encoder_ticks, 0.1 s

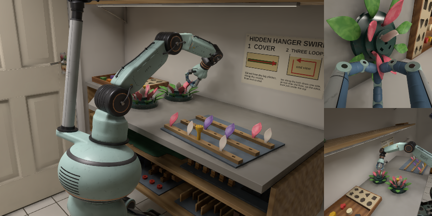R joints 12 39 58 40 78 -70, 622 23 93, 9 60 -80, 66 57 50, 4, tips 0 -10 132, 10 6 132, -8 4 132. Torso joints 167. Base. Camera -830 -818 499, 77 55 -32, 59 -81 2
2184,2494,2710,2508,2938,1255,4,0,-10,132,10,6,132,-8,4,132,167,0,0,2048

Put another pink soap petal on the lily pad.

2181,2507,2691,2500,2953,1248,0,0,-9,131,4,1,127,-4,5,131,167,0,0,2048
